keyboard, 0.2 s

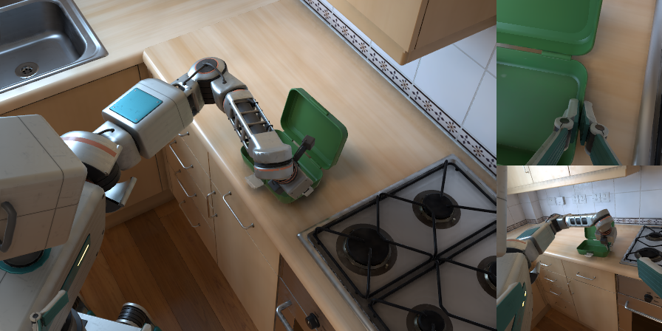R -230 861 396, 37 25 89, 92 -3 -38, 144. L 145 1170 873, 36 86 36, 58 10 -81, 3. Camera 1205, 0 78 63, 100 0 0

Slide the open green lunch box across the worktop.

L> a12 s19 q4 x3
